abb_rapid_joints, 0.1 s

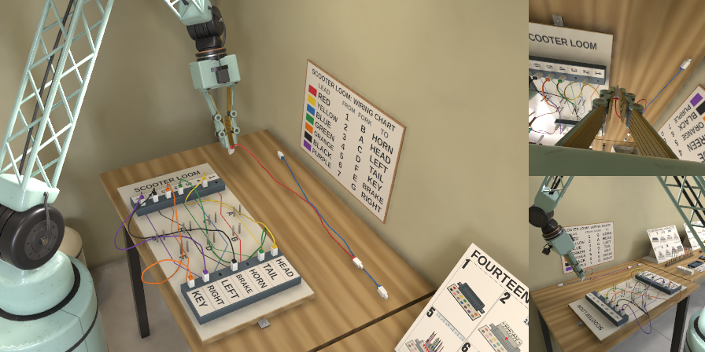R joints 5 31 107 -25 58 -41, 664 -182 153, -25 -34 -91, 79 -61 1, 12. Torso joints 17. Camera -566 -784 1029, 75 30 -59, 39 -92 4
MoveAbsJ [5.3,31.1,106.9,-25.3,58.2,-41.0], vmax, fine, tool0;
g_MoveTo 11.6;
Set_torso [16.9];

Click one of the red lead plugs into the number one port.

MoveAbsJ [1.1,33.8,106.8,-30.0,65.6,-34.0], vmax, fine, tool0;
g_MoveTo 0.0;
